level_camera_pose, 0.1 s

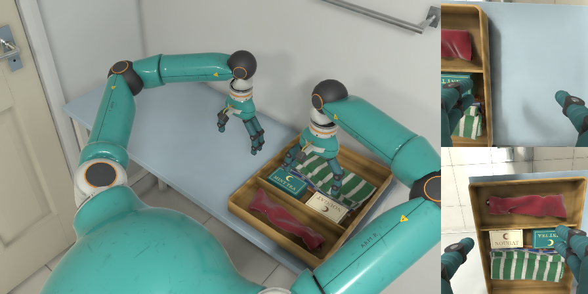R 224 776 732, -1 100 -1, -76 0 65, 106, tips 0 -62 145, 12 61 147, -12 61 147. L 58 824 925, 0 100 0, -75 0 66, 108, tips 0 63 145, 12 -62 147, -12 -62 147. Base. Camera 966, 1 68 73, 100 -1 0
R556694433499600499424500565106t500500500i500500500m500500500 L514706481500600500425500566108t500500500i500500500m500500500 B500500500

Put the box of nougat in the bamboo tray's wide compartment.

R556694433499600499424500565107
